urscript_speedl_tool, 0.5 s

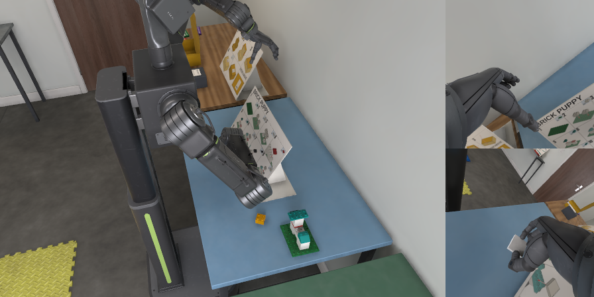R -83 968 1025, -1 100 -2, -64 1 77, 16, tips 14 19 91, 14 58 91, 6 37 55, -8 34 49, -18 34 44. L 124 589 1170, 0 100 0, -97 0 -23, 81, tips 13 10 103, 18 -89 104, 3 -90 105, -11 -90 102, -24 -88 86. Base. Camera 1020, -4 66 75, 100 6 0

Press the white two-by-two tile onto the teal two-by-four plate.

speedl(in_tool([0.046, -0.236, -0.067, 0.02, 0.05, 0.29]), a=5) # right
rq_move(251) # right
set_thumb([0.000, 0.000, 0.000]) # right
set_index([0.000, 0.000, 0.000]) # right
set_middle([0.000, 0.000, 0.000]) # right
set_ring([0.000, 0.000, 0.000]) # right
set_little([0.000, 0.000, 0.000]) # right
speedl(in_tool([0.001, 0.000, 0.000, 0.00, 0.00, 0.00]), a=5) # left
rq_move(0) # left
set_thumb([0.000, 0.000, 0.000]) # left
set_index([0.000, 0.000, 0.000]) # left
set_middle([0.000, 0.000, 0.000]) # left
set_ring([0.000, 0.000, 0.000]) # left
set_little([0.000, 0.000, 0.000]) # left
set_base([0.000, 0.000, 0.000])
